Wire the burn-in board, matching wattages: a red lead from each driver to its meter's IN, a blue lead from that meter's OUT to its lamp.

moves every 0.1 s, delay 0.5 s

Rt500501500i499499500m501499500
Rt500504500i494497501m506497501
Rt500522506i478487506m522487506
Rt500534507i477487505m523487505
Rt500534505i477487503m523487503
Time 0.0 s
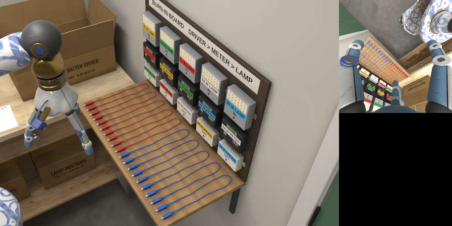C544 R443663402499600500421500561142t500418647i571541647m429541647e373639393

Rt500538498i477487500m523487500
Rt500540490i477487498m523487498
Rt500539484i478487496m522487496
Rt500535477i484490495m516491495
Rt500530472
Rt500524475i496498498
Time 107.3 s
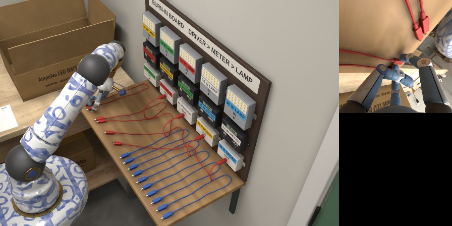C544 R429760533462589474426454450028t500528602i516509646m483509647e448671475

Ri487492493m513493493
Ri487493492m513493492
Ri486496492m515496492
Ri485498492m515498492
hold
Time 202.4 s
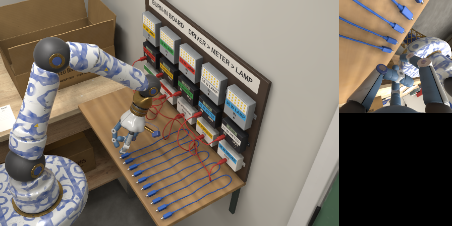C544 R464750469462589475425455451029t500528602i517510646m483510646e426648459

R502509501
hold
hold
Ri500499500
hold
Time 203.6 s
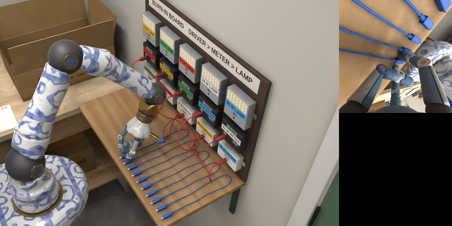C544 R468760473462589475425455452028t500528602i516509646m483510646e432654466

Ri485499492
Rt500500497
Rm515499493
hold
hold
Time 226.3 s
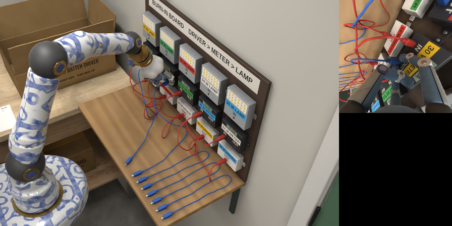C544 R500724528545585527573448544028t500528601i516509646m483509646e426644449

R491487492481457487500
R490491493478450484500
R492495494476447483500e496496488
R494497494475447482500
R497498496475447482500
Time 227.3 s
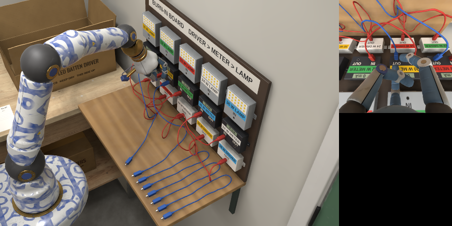C544 R494717523541587527481480596029t500528602i517509646m483509647e423642441

R504509504475452482500
R504512505477455483500
R505514505482464487500e516506498
R504513504487474490500e515506499
R503509502493486494500
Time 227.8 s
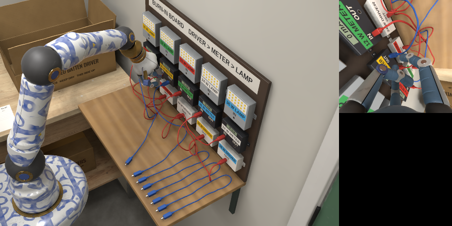C544 R494717524544585528413533536029t500528602i517509646m483509647e425642439

hold
hold
hold
Ri493497501m507496500
Ri487493493m514492493
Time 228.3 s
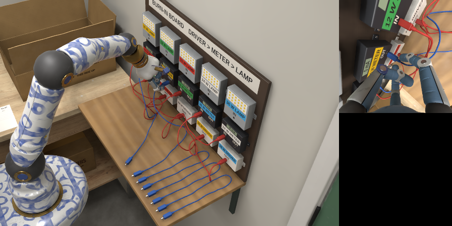C544 R496723526545584530427554458028t500528603i517509646m483509647e433645439

Ri486492493m514492493
Ri487492492m514493492
Ri486493491m514494491
hold
Rt500500497i486495492m513496492
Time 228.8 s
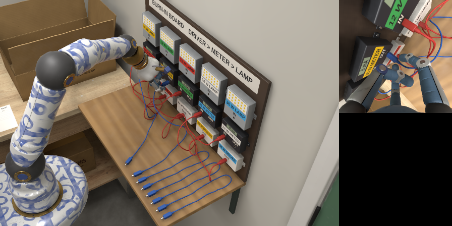C544 R496724526546584530430555454024t500528603i514508647m486508647e433645439

hold
hold
Ri487496492
hold
hold
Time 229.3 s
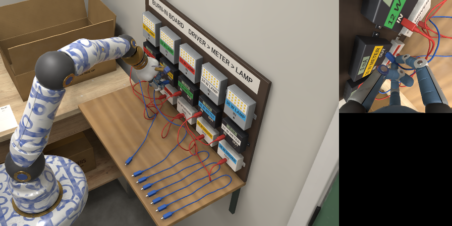C544 R496724526546584530430555454015t500528602i510503643m492502643e433645439

R504500501
R506499502500501500500
R508499503
R509500505
R511500505500500500500
R511499505t500499499
R507500503
R504500502i488491492m511492493
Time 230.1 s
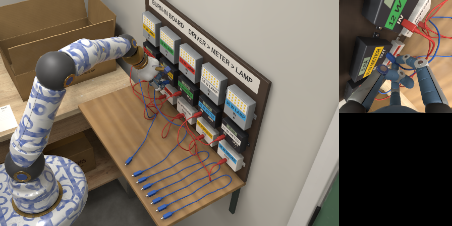C544 R497724526546584529429554455016t500528600i510504643m492504643e433645439

R504500501t500500501i488490492
hold
hold
Rt500501502i506504499m494504499
hold
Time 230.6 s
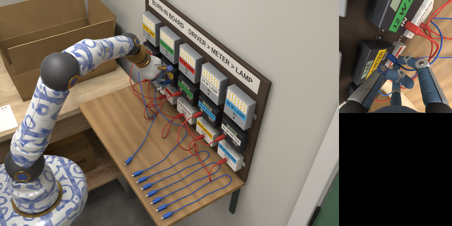C544 R498724527545584529429554454018t500527599i509508644m491508644e436646440

Ri507503499m493503499
Rt500500498i507503499m493502498
Rt500499498i504502501m494502500
Ri501500503m498500503
Ri497497502m503497502
Ri498497502m504497502
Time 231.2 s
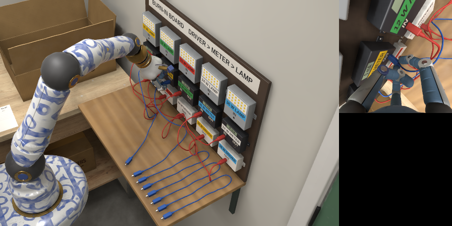C544 R499724528546584529429554454024t500528601i512510642m487511643e436646440

Ri499498502m502498502
Rt500501501
Rt500501502
Rt500501502
R499499500t500500502
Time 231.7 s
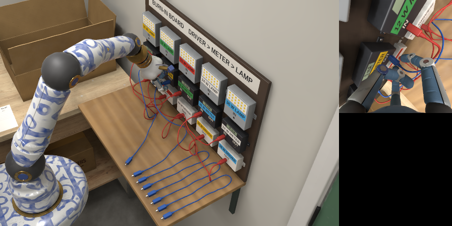C544 R499724528546584529429554455029t500527599i517511644m482511644e436646440

R496492498t500500501
R493485495500501501500
R491483489503506503500
R490484485506514507500
R491489480510524512500
R493494478513533516500
R495499476514540518500
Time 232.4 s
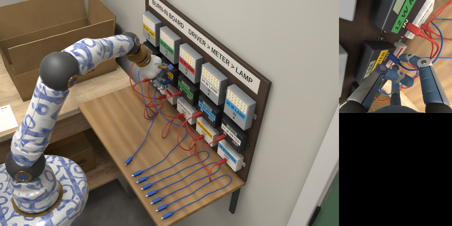C544 R498722527546584529429554455029t500528602i517509646m483510646e435646440

R496501475515544520500
R496503475514547520500
R497504475513548519500
R497505476512548518500
R497505475511549517500
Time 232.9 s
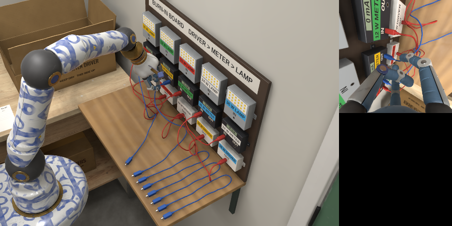C544 R494716518541588526410543495029t500528602i517509646m483510646e426642436

R497506475509550516500
R498507476507550516500
R498507476506550515500
R498507476505551514500
R497508476504552513500
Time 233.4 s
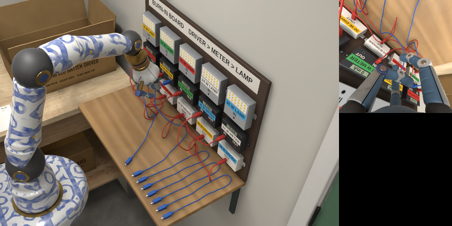C544 R492718505529594519433506574029t500528602i517509646m483510646e421640435

R498508476503552512500
R498509476501552511500
R498509476500552510500
R498509477498552509500
R498509476497553508500
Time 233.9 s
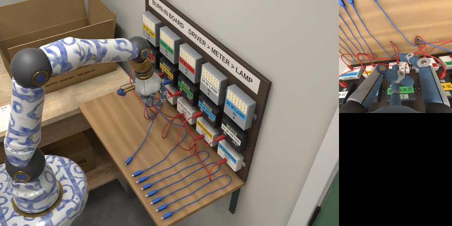C544 R490722492516598509519488597029t500528602i517509646m483510646e420640434

R497509477495553507500
R497510477494552507500e509503498
R498510477493552506500e510503498
R498511476492552504500e509503500
R497511477490553503500
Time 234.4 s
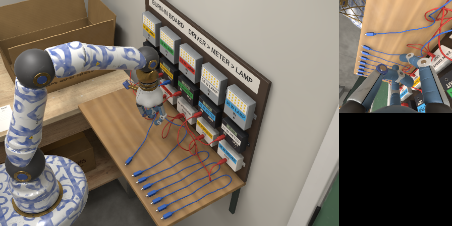C544 R489727479502600501591497541029t500528602i517509646m483510646e422641434

R497511478488552503500
R498511478487552502500
R497512478486551501500
R496513478484551500500
R496514479483550499500
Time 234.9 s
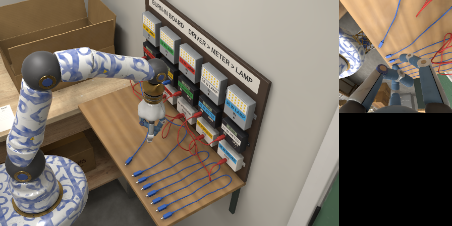C544 R487732467489599493586506450029t500528602i517509646m483510646e426642434

R496514480482550498500
R496515480481549497500
R495516481480547497500
R494517483480543497500e513507504
R493517487483535497500
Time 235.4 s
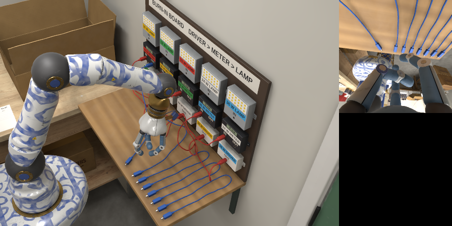C544 R485738455476596484511486402029t500528602i517509646m483510646e432644436

R494515490487525497500
R496509495493513498500
R499503498497505499500
hold
hold
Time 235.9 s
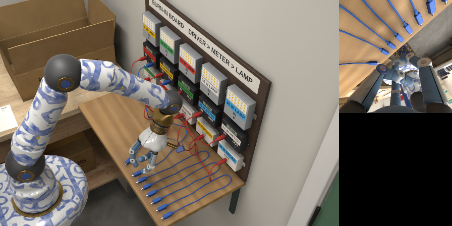C544 R482746445464590477437458435029t500528602i517509646m483510646e438647439

R506510504500500500500
R511520508500501500500
R512522508
R507518505
R503513502501501499500
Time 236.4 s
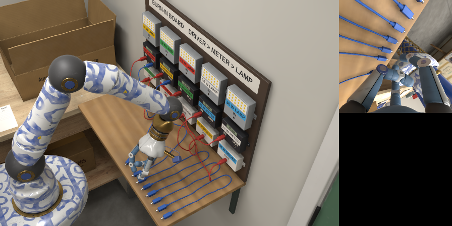C544 R481750443462589475426454451029t500528602i517509646m483510646e440648440

R501509501
R501504500
hold
hold
hold
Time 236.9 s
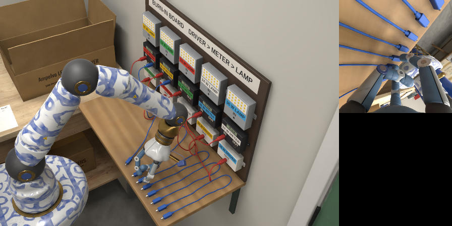C544 R485758446461589475425454452029t500528602i517509646m483510646e446653443

R500500500500498500500
R500501500500497500500
hold
R500500500500499500500
Ri501500501
hold
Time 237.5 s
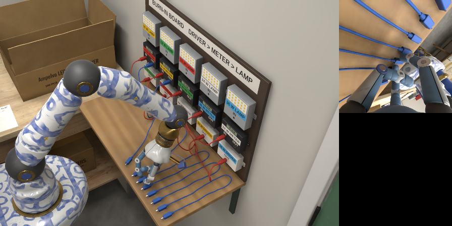C544 R485760446462589476425455452029t500528602i517509646m483510646e448654443

Ri494496500m507496500
Ri487492493m513492493
Ri487492493m513492493
Ri487493492m513493492
Ri485497492m515496492
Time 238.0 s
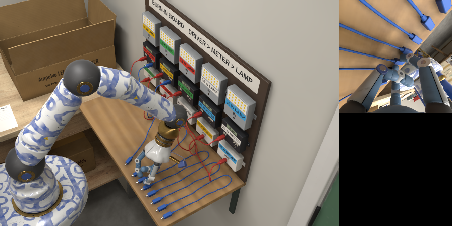C544 R485760446462589475426455450029t500528602i517510647m483510646e447654443

Ri484499492m515499492
Rt500500497
hold
hold
hold
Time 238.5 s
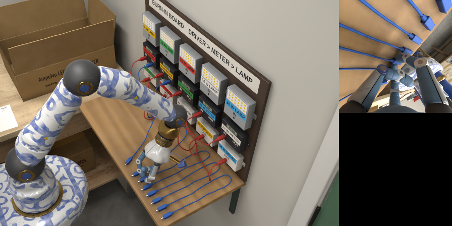C544 R485760446462589475426455450019t500528603i512502644m489502644e448654443

R500493500501498500500
R500485501502495500500
R501474505507488499500
R503467509512479499500
R504464513517467498500
R505466517520458497500
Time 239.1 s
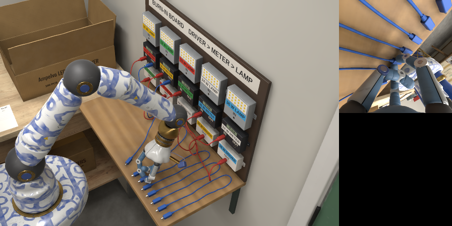C544 R485760446462589475426455450018t500528599i511503644m489503644e448654443

R506468521520453495500
R508471523518451493500
R509473525516450492500
R509475527514450491500
R510478529511450489500
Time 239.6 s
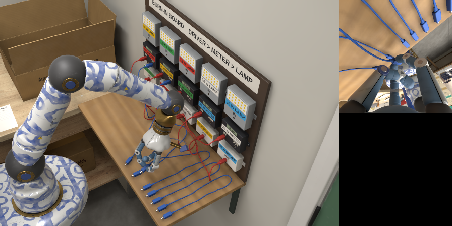C544 R487747450471594479445466424018t500528600i511503644m489503644e438648439

R512480530509450486500
R513482530506450485500
R513483530504450484500
R514486532501451482500
R516489532499451480500
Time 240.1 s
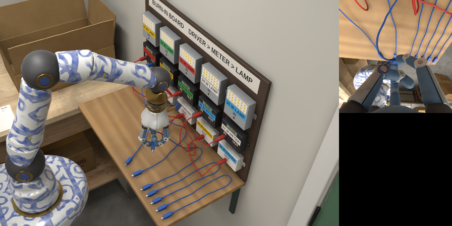C544 R491733462494600495525497403018t500528599i511503644m489503644e425641435

R517493533496452478500
R518496532494454478500
R519501529493459479500
R520506525493465480500e513503499
R516508518495475485500e512503499
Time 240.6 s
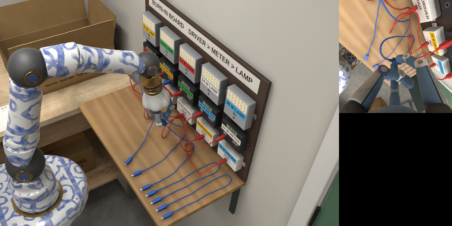C544 R498723479519598511590487458018t500528600i511503644m489503644e418639434

R511507510497484490500
R505504504498492495500
hold
R500500500500500499500
hold
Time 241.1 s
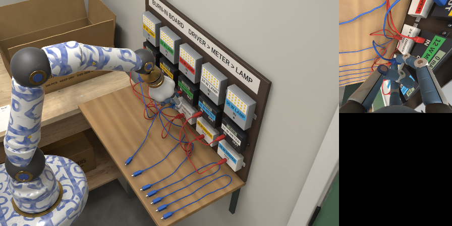C544 R507722494538590523586456528018t500528599i511503644m489503644e421640435

hold
R505500502500499501500
R510500504500498502500
R511500506500498502500
R509500506499499500500
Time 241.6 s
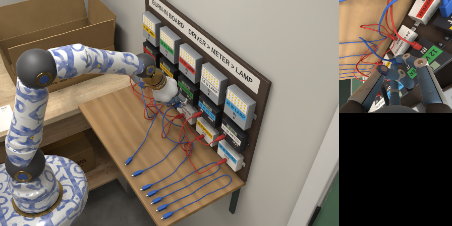C544 R511724498544585528572448547018t500528600i511503644m489503644e423641435

R506500506493500496500
R506501506489500493500
R506501505497500498500
R506501502509500505500
R506501498515500509500
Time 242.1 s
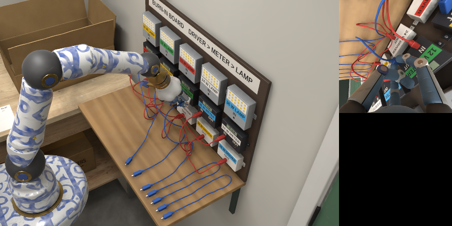C544 R514724499542586529572450548018t500528599i511503644m489503644e427642435

R506501499515500508500
R504501501504500502500
R502501503493500495500
R501500504492500495500
hold
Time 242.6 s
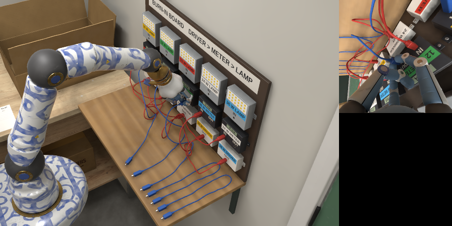C544 R516724501543587526571450550018t500528600i511500643m489499642e429643437

R503501500499500499500
R502501501
hold
Rt500500502i493502497m506503498
Rt500499499i506504499m494504499
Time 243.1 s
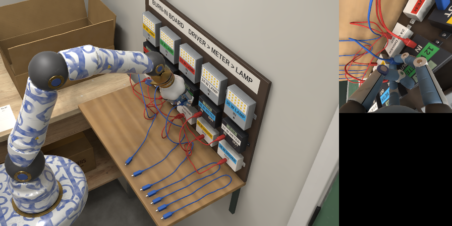C544 R517724501541586529572449548018t500528599i511499642m489499642e430643436

hold
Ri506504499m494504499
Ri508506501m491507502
Rt500500501i503506504m497506504
Ri498504503m503503503
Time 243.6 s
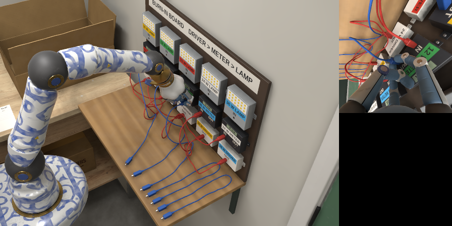C544 R517724501542586529571449549018t500528600i511499642m489499642e430643437

Rt500501502i495502502m505501502
Ri497501502m503501502
Rt500501502i499501502
Rm500501502
Rt500500501i500501501
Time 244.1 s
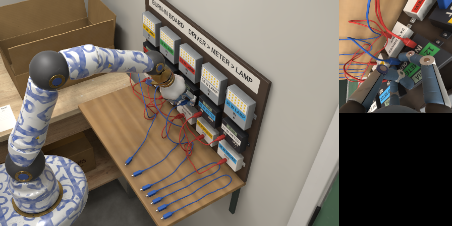C544 R517724502542586529571449549031t500527599i520506642m479507643e430643437

Rm500501501
Rm501502501
R498496498500503503500
R494491496500508507500m501503501
R491487496505518509500m500501500
R490485496512530510500m500499499
R489486495519541511500
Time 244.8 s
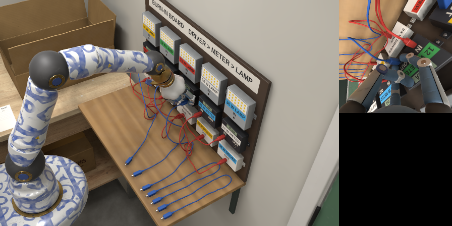C544 R517724502542586529571449549029t500528602i517510647m483509647e430643437

R488490495523548512500
R489494495525552514500
R491496496526553514500m499500500
R494497497526553515500
R497498499527553515500
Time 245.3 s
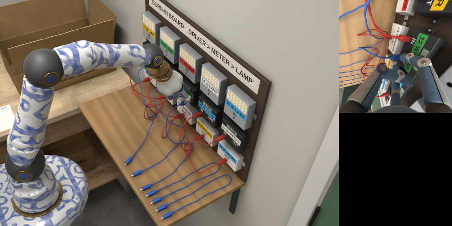C544 R513719500539589525588456517029t500528602i517510647m484510647e427642437

R501500501527553515500
R503501501528553515500
R504503501528552515500
R505505502528552515500
R506509502527550515500
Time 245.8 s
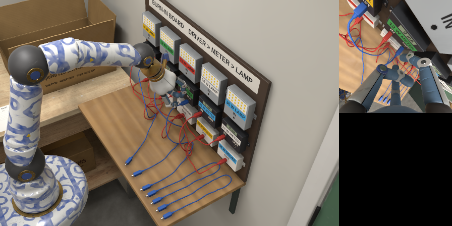C544 R509716497541587527572487432029t500528602i517510647m484510646e418640437

R507512503526547514500
R506513503521537512500
R505513503515527509500
R504511502510517505500
R502505501505509502500
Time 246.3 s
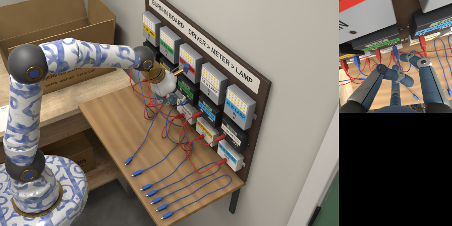C544 R511718498544585529474543413029t500528602i517510647m483510647e418640438

hold
hold
hold
Ri491495498m508495498
Ri486492493m513492493
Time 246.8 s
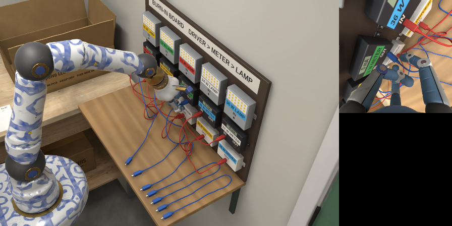C544 R514724500545584530431554452029t500528602i517510647m483510647e420641442

Ri486492492m513492492
Ri487492491m513493491
Ri487493491m514494491
Ri486495491m515496491
Rt500500498
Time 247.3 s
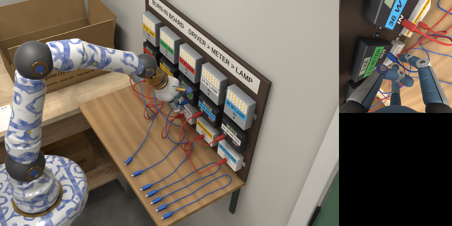C544 R514724500546584530429555455023t500528602i512507646m487508646e419641444

Rt500499497m514497492
hold
hold
hold
hold
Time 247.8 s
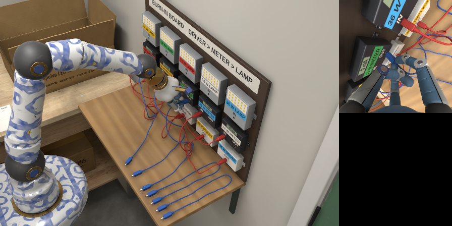C544 R513724499546584529429554455015t500528601i509503642m491502642e419641444

R503499502
R505499502
R507499504
R509500505500499499500
R510500506
R511500507t500500499i489493493m511494493
R508500505i488493493m511493493
R504501503
R503500502t500500501
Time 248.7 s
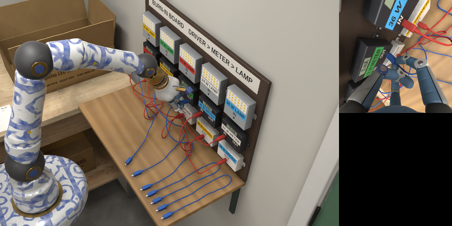C544 R514724499545584529429554455015t500527599i509504642m491504642e420641444

hold
Rt500501502
hold
Rt500501503i503502499m497502499
Rt500500501i506504499m494504499
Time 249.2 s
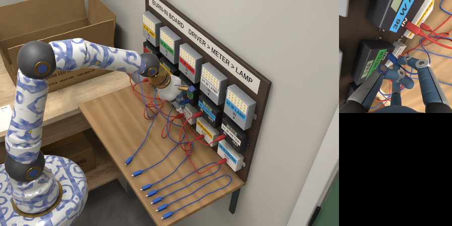C544 R516724501545584529430554454018t500527598i509508643m491508643e421642445

Rt500499498i507503499m493503499
Ri507502499m493502499
Ri507502500m493503500
Ri502500503m497500503
Ri497497502m503497502
Rt500501501i496496502m505496502
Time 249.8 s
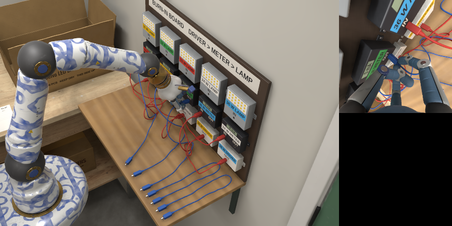C544 R516724501546584530430555454023t500528602i511510642m489510642e421642445

Ri498498502m503498502
Rt500501502m500500503
Rt500500502i501500502
hold
Rt500500501
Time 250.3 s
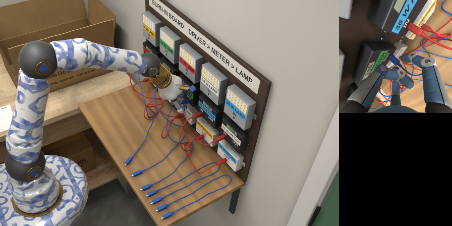C544 R516724501546584530430555454031t500527599i518511644m482511643e421642445

R499498499
R496492497
R492486493500500501500
R487482482498500503500
R483483470496500506500
R482493457493500510500
R483504449491500514500
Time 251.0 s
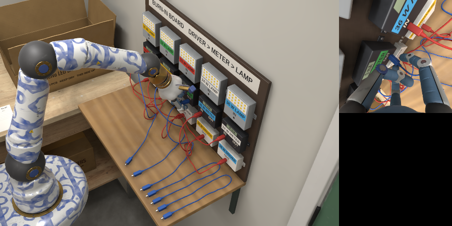C544 R516724501546584530430555454029t500528602i517509647m484510647e421642445

R485513445489500517500
R486518445488500519500
R487522446487500520500
R487524447487500520500
R487526447487500520500
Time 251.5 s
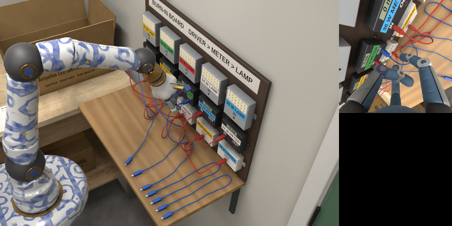C544 R509717489540588525426547452029t500528602i517509647m484510647e415639438

R487528448487500520500
R486531450487500520500e530513514
R486533453487499519500e533515515
R486533461487499519500e534517514
R487531469488500518500
